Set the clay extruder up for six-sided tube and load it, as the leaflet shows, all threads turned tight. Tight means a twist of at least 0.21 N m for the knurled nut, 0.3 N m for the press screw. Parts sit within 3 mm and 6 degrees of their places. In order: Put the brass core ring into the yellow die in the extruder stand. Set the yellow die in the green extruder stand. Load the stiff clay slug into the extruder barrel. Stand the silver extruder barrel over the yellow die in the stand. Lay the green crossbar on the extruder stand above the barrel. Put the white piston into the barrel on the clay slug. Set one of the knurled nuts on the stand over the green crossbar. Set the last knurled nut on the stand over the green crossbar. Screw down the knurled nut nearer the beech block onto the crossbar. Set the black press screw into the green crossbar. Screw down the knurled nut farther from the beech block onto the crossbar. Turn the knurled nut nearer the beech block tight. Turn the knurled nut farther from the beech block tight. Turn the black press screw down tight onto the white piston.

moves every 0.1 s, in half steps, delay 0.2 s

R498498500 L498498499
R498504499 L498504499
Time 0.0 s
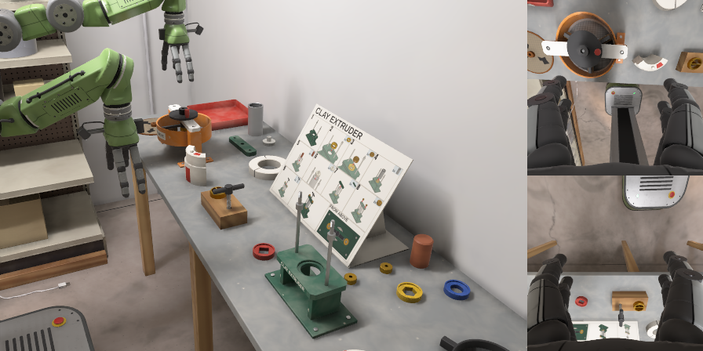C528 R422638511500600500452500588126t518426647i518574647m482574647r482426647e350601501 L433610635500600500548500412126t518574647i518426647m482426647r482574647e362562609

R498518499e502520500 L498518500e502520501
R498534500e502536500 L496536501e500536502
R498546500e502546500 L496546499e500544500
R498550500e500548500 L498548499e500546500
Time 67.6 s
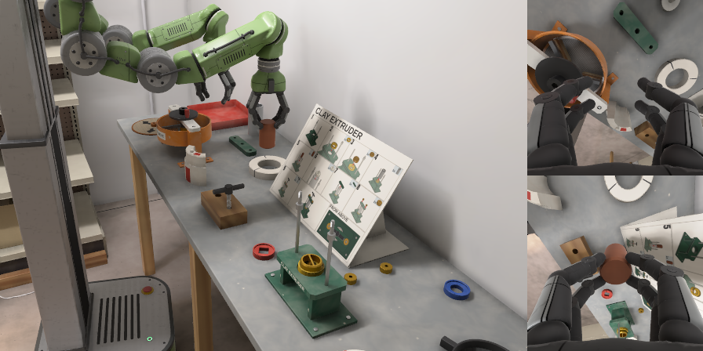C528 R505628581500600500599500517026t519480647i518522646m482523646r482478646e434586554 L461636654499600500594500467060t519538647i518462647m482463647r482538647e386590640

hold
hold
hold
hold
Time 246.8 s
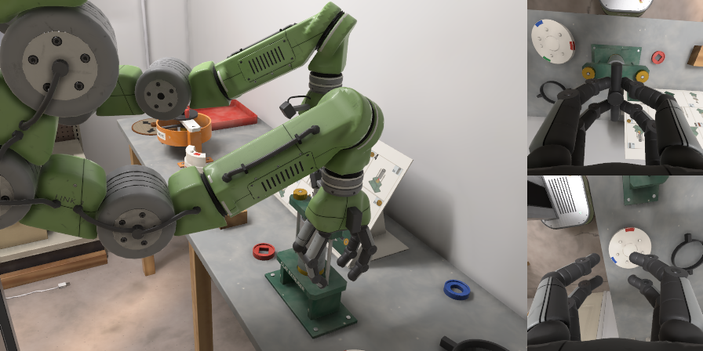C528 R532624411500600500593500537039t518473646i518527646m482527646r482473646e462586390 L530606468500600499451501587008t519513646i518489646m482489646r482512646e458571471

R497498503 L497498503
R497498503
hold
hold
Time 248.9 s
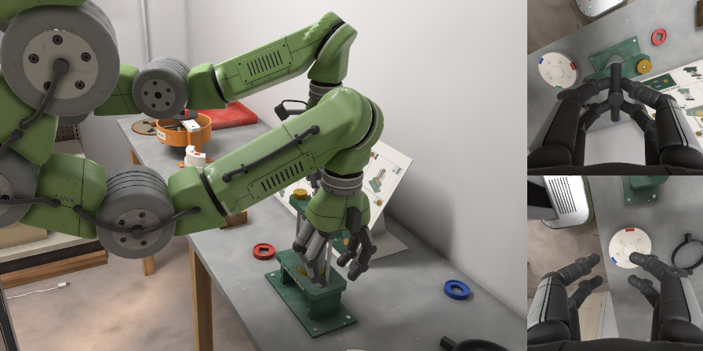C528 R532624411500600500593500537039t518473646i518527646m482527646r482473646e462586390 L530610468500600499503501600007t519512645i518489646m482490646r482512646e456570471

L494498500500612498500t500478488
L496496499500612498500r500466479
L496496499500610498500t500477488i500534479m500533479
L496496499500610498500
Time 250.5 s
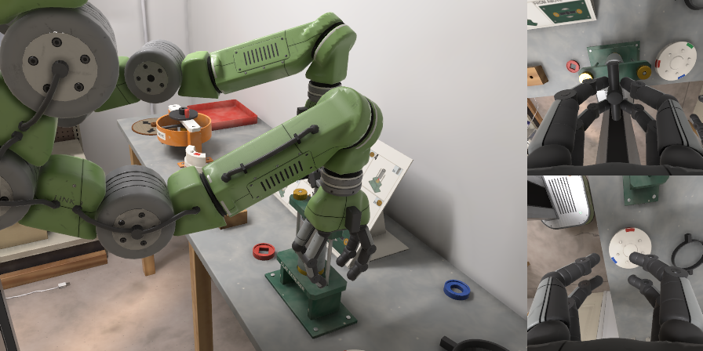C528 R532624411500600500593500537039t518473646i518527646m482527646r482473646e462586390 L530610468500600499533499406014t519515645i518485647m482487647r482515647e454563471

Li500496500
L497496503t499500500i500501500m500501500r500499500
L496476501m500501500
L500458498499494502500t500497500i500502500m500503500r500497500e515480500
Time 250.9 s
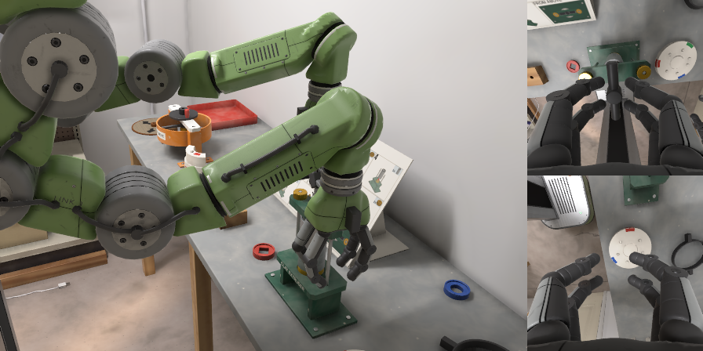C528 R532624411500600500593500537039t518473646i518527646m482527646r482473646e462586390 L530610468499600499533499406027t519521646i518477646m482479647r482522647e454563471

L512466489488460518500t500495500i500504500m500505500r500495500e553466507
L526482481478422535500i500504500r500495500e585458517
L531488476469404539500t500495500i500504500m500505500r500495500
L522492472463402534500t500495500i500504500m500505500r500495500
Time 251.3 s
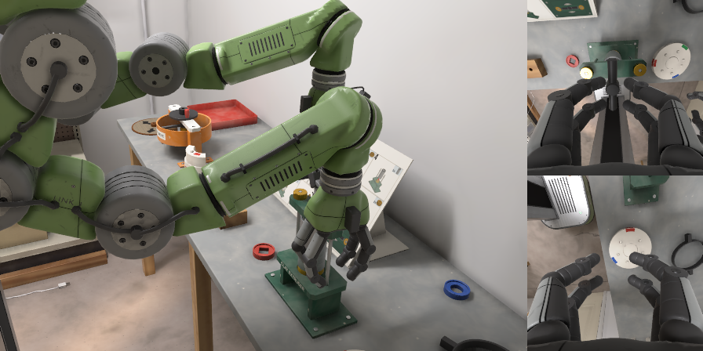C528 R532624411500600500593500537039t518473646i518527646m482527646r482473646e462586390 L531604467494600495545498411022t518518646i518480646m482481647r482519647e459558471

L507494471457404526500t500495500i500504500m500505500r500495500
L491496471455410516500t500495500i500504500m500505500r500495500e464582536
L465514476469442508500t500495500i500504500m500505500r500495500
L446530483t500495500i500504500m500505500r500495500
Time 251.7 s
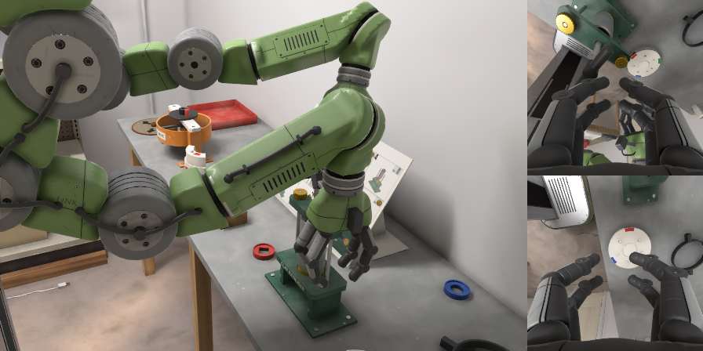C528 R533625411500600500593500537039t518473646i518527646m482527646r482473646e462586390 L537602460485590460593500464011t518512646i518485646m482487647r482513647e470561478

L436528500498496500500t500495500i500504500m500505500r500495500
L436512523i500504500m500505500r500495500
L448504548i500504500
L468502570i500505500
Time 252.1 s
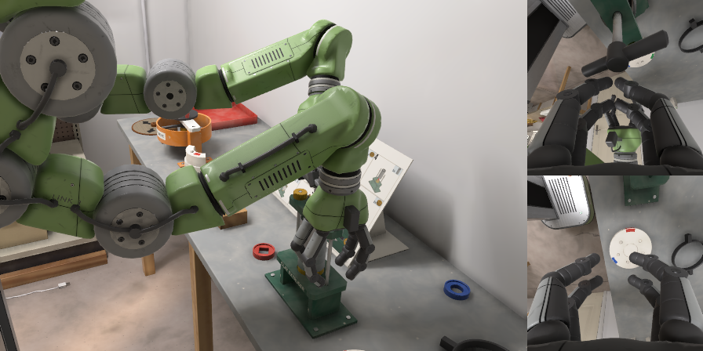C528 R531624411500600500593500537039t518473646i518527646m482527646r482473646e462586390 L527606456494584445599500489000t518506646i518489646m482492647r482508647e457574480

Re502502500 L499502577i500506500e508460531
L527502574t500488494i500516492m500518491r500482491
L553504552t501480489i500527484m500530482r500470482
L568502524t501475484i500534476m500536474r500464474
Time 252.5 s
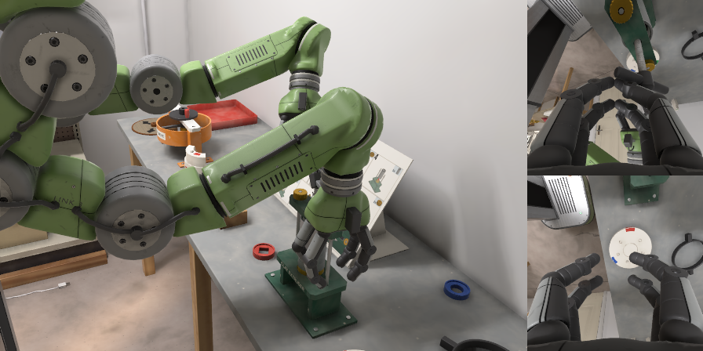C528 R532624411500600500593500537039t518473646i518527646m482527646r482473646e462586390 L521607468494583445599500489000t518505647i518492647m482493648r482507648e451571485

L569500488t501474483i500537473m500539471r500461471
L561500457
L537498437t500473481i500540470m500541468r500460468
L508496426t500474482i500539471m500540469r500461470
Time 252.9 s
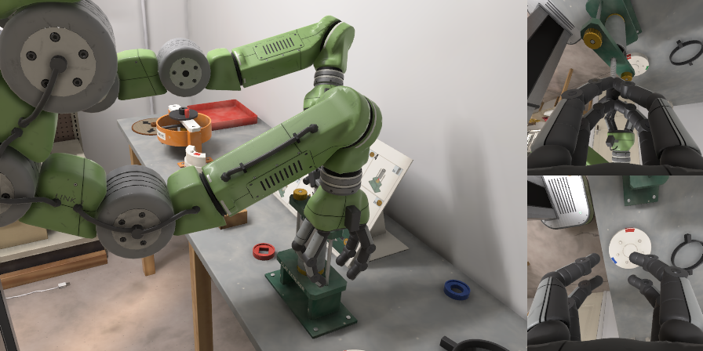C528 R532624412500600500593500537039t518473646i518527646m482527646r482473646e462586390 L534607475493583445599501489000t518502645i518493647m482495647r482504646e464565489

L473496428t500475483i500537473m500539471r500462472
L447498437t500473482i500537472m500540470r500461470
L423504464t500469478i500540466m500544464r500457464
L414504495
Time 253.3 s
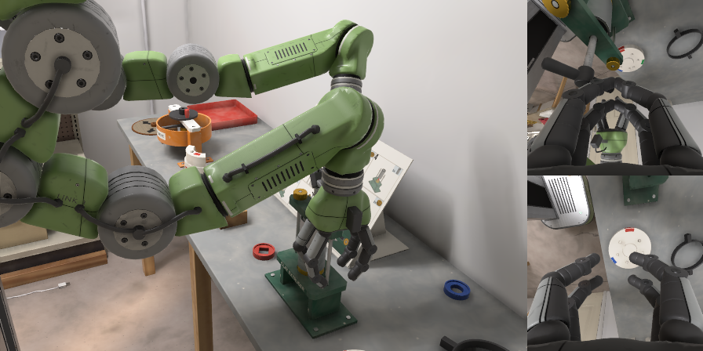C528 R532624411500600500593500537039t518473646i518527646m482527646r482473646e462586390 L539607461494584446599500488000t518504646i518495646m482495647r482504646e466568483

L426506527i500540467
L446506555
L476504574t500471479i500539468m500542466r500459466
L506504579t500477485i500532477m500534475r500466475
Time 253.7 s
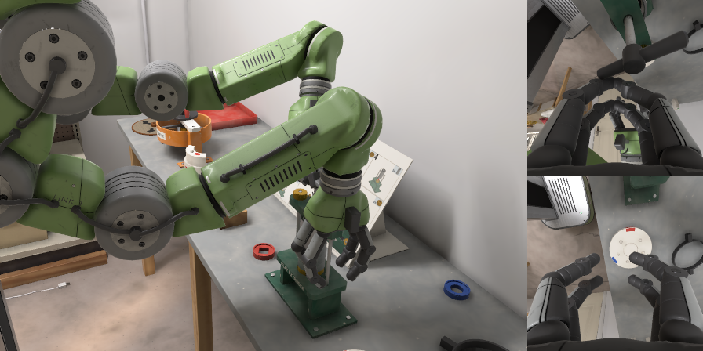C528 R531624411500600500593500537039t518473646i518527646m482527646r482473646e462586390 L523607458495584446599499489000t518503646i518494646m482495647r482504646e453575480

L535502565t501471478i500540466m500543463r500458464
L556502548t501471478
L566500516t501471479i500542466
L568500484i500542466r500457464
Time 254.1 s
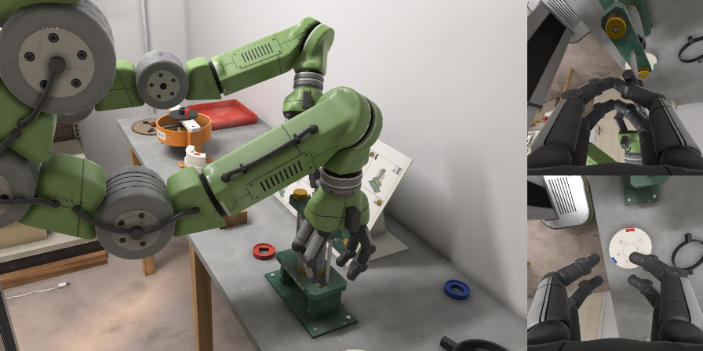C528 R532624411500600500593500537039t518473646i518527646m482527646r482473646e462586390 L524608473494583445599500489000t518502645i518493646m482495646r482504646e454570487

L554498453t500473481i500541468m500542466r500458466
L532498432t500478487i500534477m500536475r500465475
L499498426t500475484i500538473m500539471r500461471
L469496429t500472481i500541468m500542466r500458466
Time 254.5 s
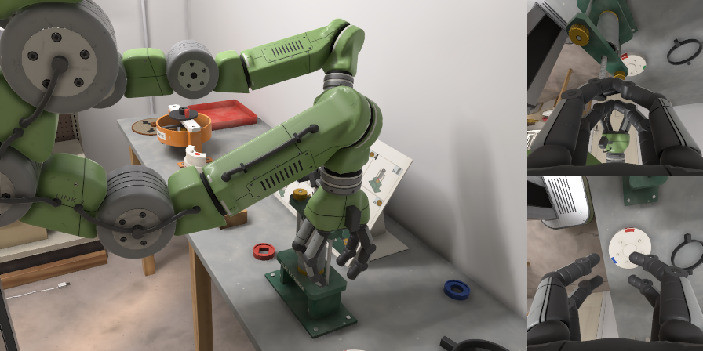C528 R532624412500600500593500537039t518473646i518527646m482527646r482473646e462586390 L538608471493583445599501489000t518502644i518493646m482495646r482504646e467566488

L440500443t500469478i500541466m500544464r500457464
L420504469m500544463
L418504503
L427506535
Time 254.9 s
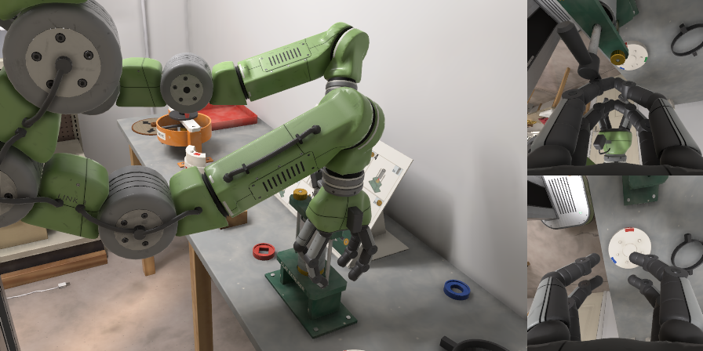C528 R532624411500600500593500537039t518473646i518527646m482527646r482473646e462586390 L535608457494584446599500489000t518503646i518495646m482495646r482504646e463572481

L452506562
L480504575t501472479i500539469m500541466r500459466
L513502575t501472480i500538470m500541467r500460467
L539502564t501469478i500541466m500544463r500457463
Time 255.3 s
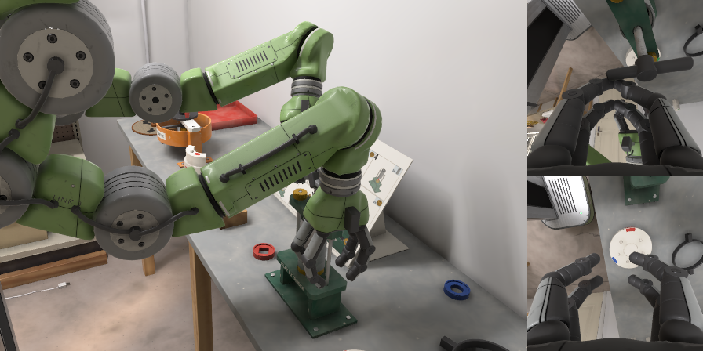C528 R531624411500600500593500537039t518473646i518527646m482527646r482473646e462586390 L520608462495584446599499489000t518503646i518494646m482495646r482504646e451576482

L559502538t501470479i500542466r500457464
L570500509
L564500475t500471479
L551498450t500472481i500541468m500542466r500458466
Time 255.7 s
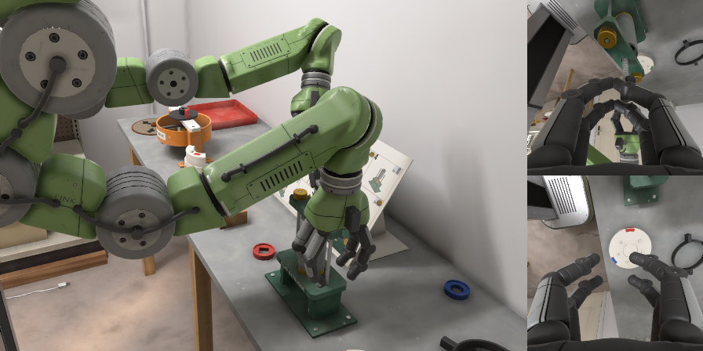C528 R532624411500600500593500537039t518473646i518527646m482527646r482473646e462586390 L528609475493583445599500489000t518502645i518493646m482495646r482504646e459570489

L524498432
L495496425t500471480i500542466m500544464r500457464
L462498433t500470479
L434502443t500469478i500541466
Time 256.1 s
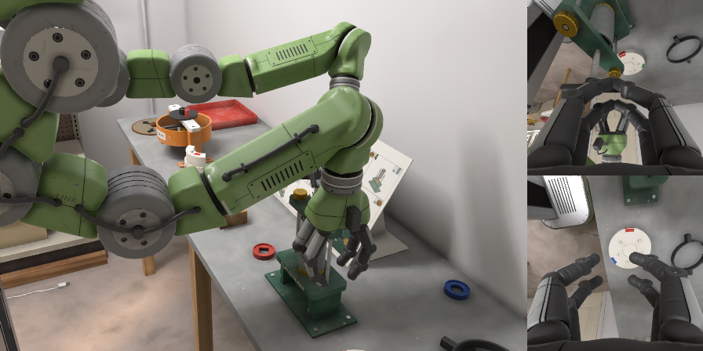C528 R532624412500600500593500537039t518473646i518527646m482527646r482473646e462586390 L539609466493584445599501489000t518502645i518493646m482495646r482504646e468568486

L417506476m500544463
L418504509t500470478i500541466m500543463
L434504542t500475482i500535473m500538471r500463471
L457504567t500481487i500527481m500530479r500471479
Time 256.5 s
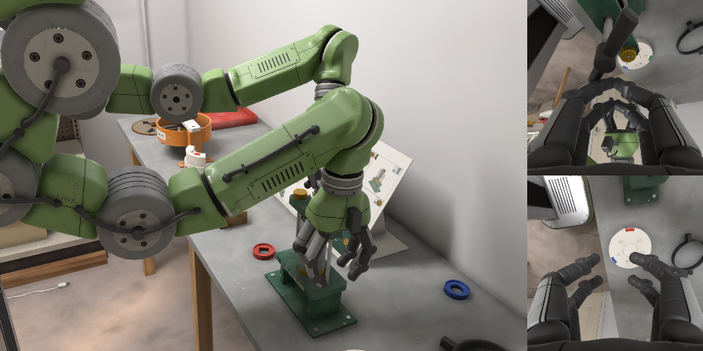C528 R532624411500600500593500537039t518473646i518527646m482527646r482473646e462586390 L529608456494584446599500489000t518503646i518494646m482495646r482504646e458576480

L489504577t500488492i500519488m500521486r500479486
L515504575t501489493i500519489m500520487r500480487
L516502547t501478485i500534476m500535474r500465474
L504500517t501472480i500541467m500543465r500458465
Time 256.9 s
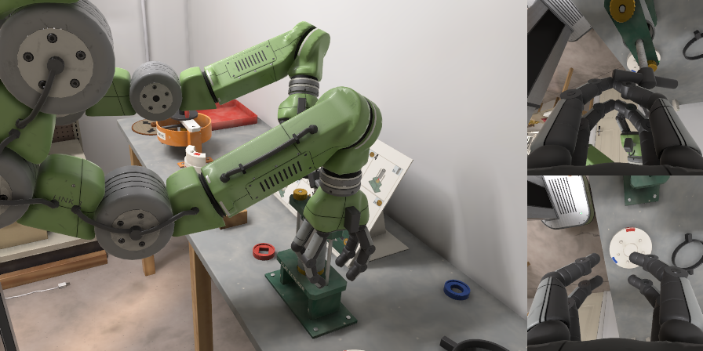C528 R532624411500600500593500537039t518473646i518527646m482527646r482473646e462586390 L520609467494583445599500489000t518502644i518493646m482495646r482505646e451575484

Lt500472480i500542467r500458465
Lt500472480
hold
Li500541467
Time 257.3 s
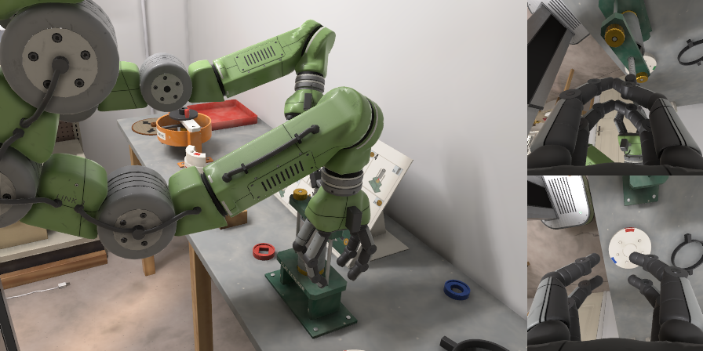C528 R532624411500600500593500537039t518473646i518527646m482527646r482473646e462586390 L523609474494583445599500489000t518502644i518493645m482496645r482505645e453573487

Lt501478484i500536474m500536472r500464472
L500500498t501484490i500528483m500528481r500471481
Lt500490493i500519489m500520488r500480488
Lt500497497i500509495m500510494r500490494
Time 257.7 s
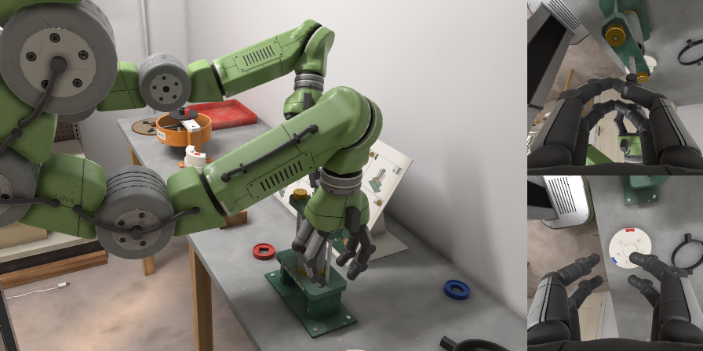C528 R532624411500600500593500537039t518473646i518527646m482527646r482473646e462586390 L522609473494584445599500489000t518502644i518493645m482496645r482505645e453573487

Lt500503500i500500499m500501499r500499499
Lt500503500i500499500r500499499
L498490500t500504501i500498501m500500499r500500499
L496470499t500511502i500493502m500492501r500508501
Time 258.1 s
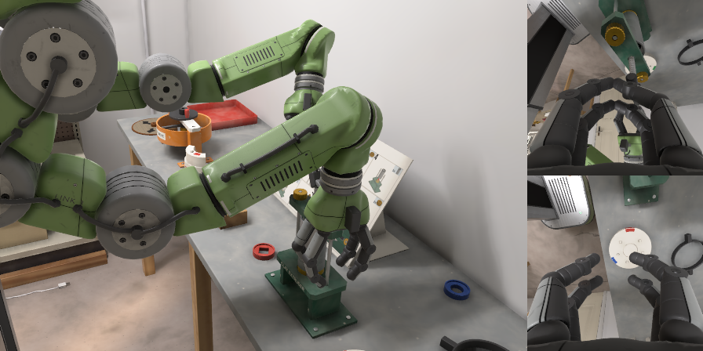C528 R532624411500600500593500537039t518473646i518527646m482527646r482473646e462586390 L523609473494584445599500489000t518504644i518492645m482494645r482506645e454573487

L495464497502484501500t500511502i500492502m500489501r500511501
L496480493509448502500t500516501i500486501m500482501r500518501e461522485
Re502498501 L498496492513422503500t500514501i500487501m500484501r500516501e443552478
L498498492513412503500t500509500i500491499m500490500r500510500
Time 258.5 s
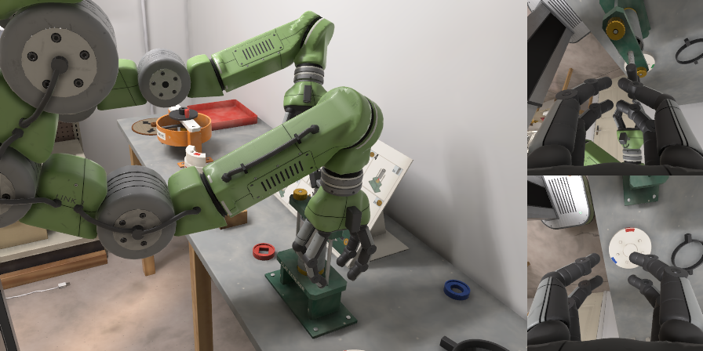C528 R532624411500600500593500537039t518473646i518527646m482527646r482473646e462586390 L523605473496584446600501494011t518513645i518486647m482488646r482512646e452571487

L498498492514410507500r500504500
L502500493513410509500
L506502492509412512500t500499500i500501500m500501500r500499500
L508502492508412514500
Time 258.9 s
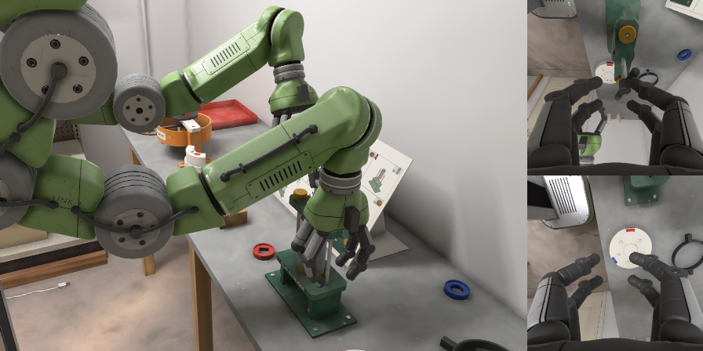C528 R531624411500600500593500537039t518473646i518527646m482527646r482473646e462586390 L523604472524589462584500554035t518526646i518475647m482474647r482526646e441583481

L506502492506412515500
L504500493504410515500m500501500r500499500
L504500493502412516500t500499501
L504500493500412516500m500501500r500499500
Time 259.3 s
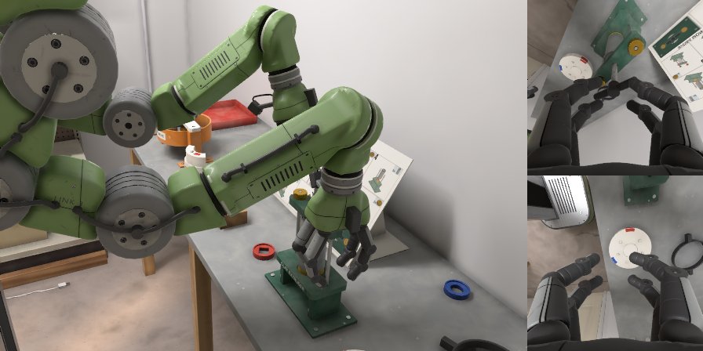C528 R532624411500600500593500537039t518473646i518527646m482527646r482473646e462586390 L525605471532594488532501595034t518525646i518475647m482475646r482525646e440587475

L507500494498412515500e536468480
L509500494495412514500
L507500496493412514500
L505502497489412513500
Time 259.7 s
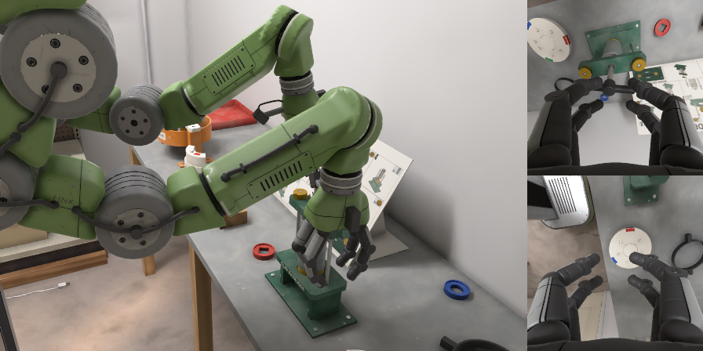C528 R532624411500600500593500537039t518473646i518527646m482527646r482473646e462586390 L527605470521598507465501594033t518524647i518476647m482475646r482525646e447582470

L506500499488412509500
L506500499487412505500
L504500499486412503500
L502500500484412502500
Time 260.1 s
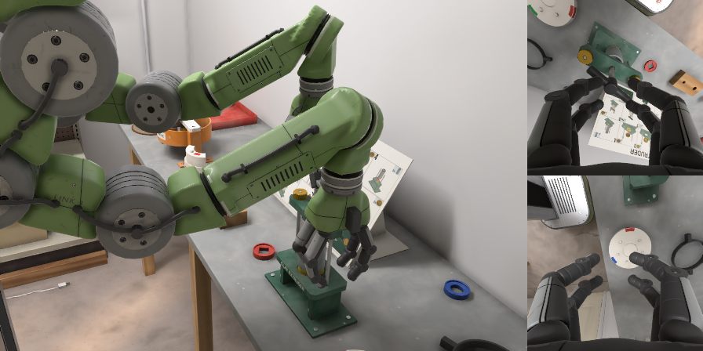C528 R532624411500600500593500537039t518473646i518527646m482527646r482473646e462586390 L529606469505599509414500551033t518524647i518476647m482476646r482524646e455575469

L502508500486430502500t500494500i500505500m500505500r500496500
L500530500494464500500t500489500i500510500m500510500r500490500
L498536499498512499500t500487500i500512500m500512500r500489500
L496522499500564498500t500494500i500510500m500510500r500489500
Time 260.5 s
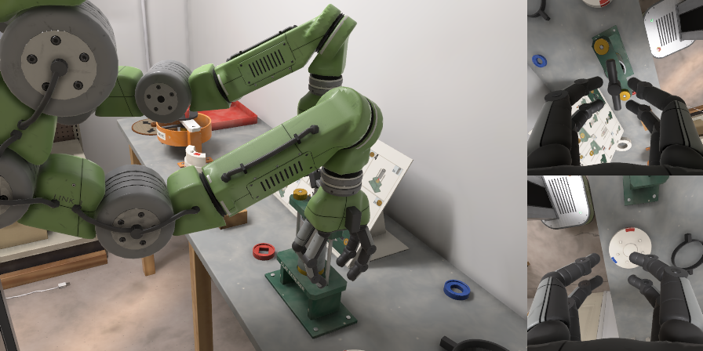C528 R532624411500600500593500537039t518473646i518527646m482527646r482473646e462586390 L530607469499600500400499492031t518523647i518476647m482476646r482524646e458572471

L496504501500596498500t500496500i500502500m500505500r500495500
L496500501500608500500t500496498i500506497m500504498r500494497
L496500501500610500500t500489495i500517493m500513494r500484493
L498498500500608498500t500484491i500526487m500522488r500475487
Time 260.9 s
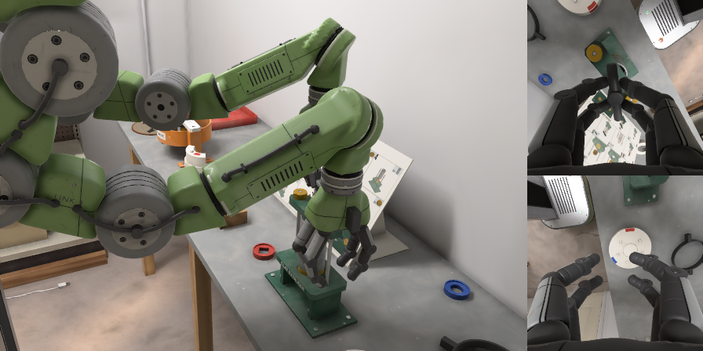C528 R532624411500600500593500537039t518473646i518527646m482527646r482473646e462586390 L530612468500600499404500529012t518512647i518484648m482488647r482516648e457575471

L498498500500588498500t500484491i500527486m500522488r500475487
L498496500500546498500t500484492i500529485m500522488r500472486
Lt500483491i500532482m500523487r500469483
Lt500482491i500534481m500524486r500467482
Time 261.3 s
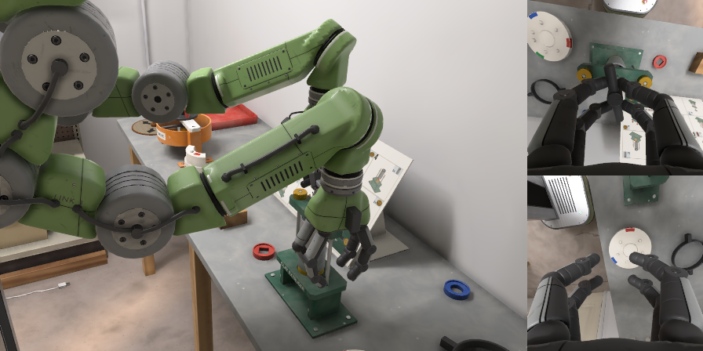C528 R532624411500600500593500537039t518473646i518527646m482527646r482473646e462586390 L530613468499600499451501587008t518508645i518484647m482491645r482515646e456572471

Lt500483491
L498494499500518500500t500481489i500537478m500527484r500465479
L498494499500550498500
L496494501500558498500m500526484
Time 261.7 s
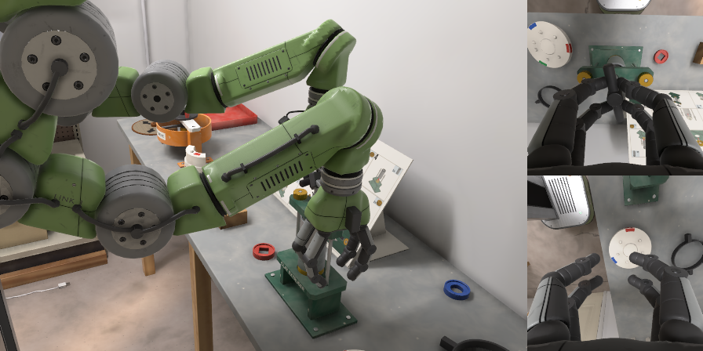C528 R532624411500600500593500537039t518473646i518527646m482527646r482473646e462586390 L530613468499600499456501590007t519507645i518484647m482492644r482515646e456572471

L496494501502534500500m500525485r500465480
hold
L498492499500506498500
Lt499483491r500463479
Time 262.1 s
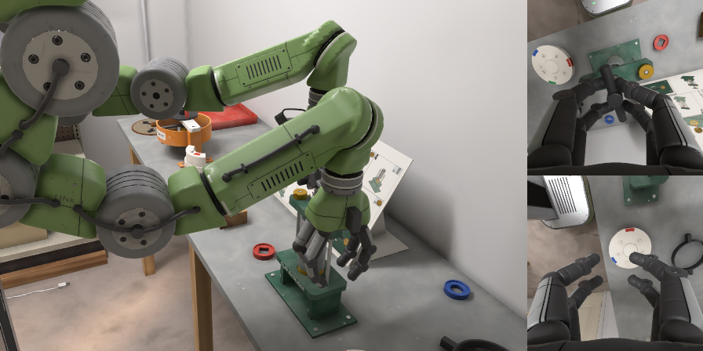C528 R532624411500600500593500537039t518473646i518527646m482527646r482473646e462586390 L530613469499600500482500598007t519506644i518483647m482494644r482516647e456570471

hold
Lt499491495i500523490m500514493r500478490
Lt500499500i500503500m500502500r500498500
Lt500501500i500499500m500499500r500501500
Lt500501500i500499500m500499500r500501500
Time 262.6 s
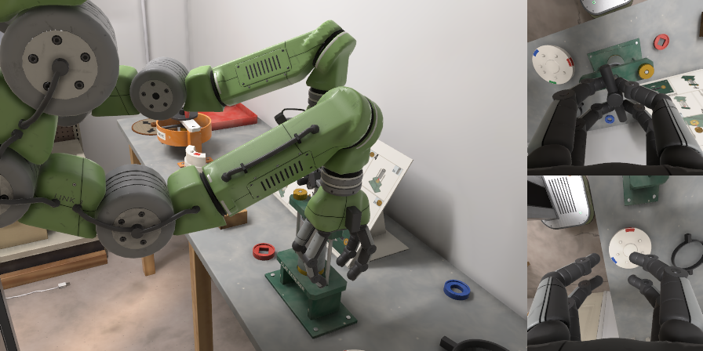C528 R532624411500600500593500537039t518473646i518527646m482527646r482473646e462586390 L530613468500600499482501598007t519506644i518483647m482494644r482517647e455571471

Lt500501499i500499499m500498499r500500499
L496496501t500502499i500499499m500498500r500500499
Lt500510500i500495499m500490501r500504498
Lt500512502i500495499m500489502
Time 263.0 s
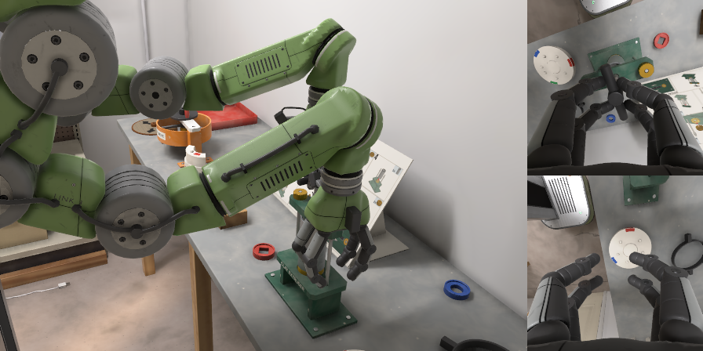C528 R532624411500600500593500537039t518473646i518527646m482527646r482473646e462586390 L530612468500600499484501599013t519509645i518480648m482492644r482521648e456570471

Lm500490502r500504499
Li500500499m500494502r500501500
L496492501i500503500m500496501r500498501
L496474501t499501500i500503500r500497500
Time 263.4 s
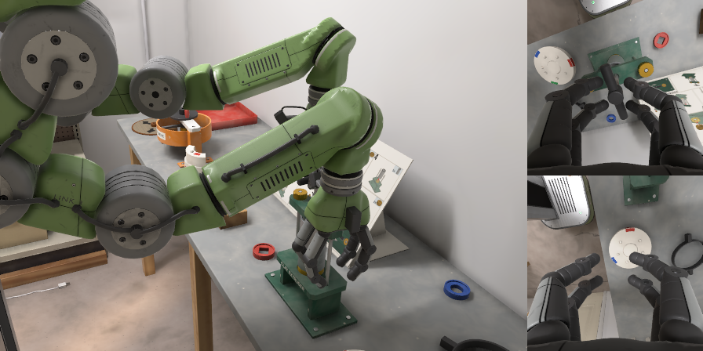C528 R532624411500600500593500537039t518473646i518527646m482527646r482473646e462586390 L530612468500600499485501599029t519520646i518475647m482482646r482525646e456570471

L497458505t499507500i500496500m500493500r500503500
L497450513t500512500i500490500m500488500r500509500
L497454530
L497466559t500506500
